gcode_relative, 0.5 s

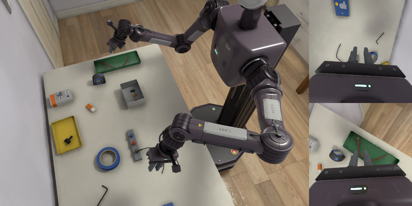R 599 -387 135, 40 -24 -88, -76 -63 -17, 16. L 561 366 191, 41 12 -91, 91 -5 40, 21. Base. Camera 628 682 1199, -13 -52 -85, -96 28 -2

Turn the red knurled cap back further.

T1 G91 G1 X-0.7 Y0.6 Z1.3
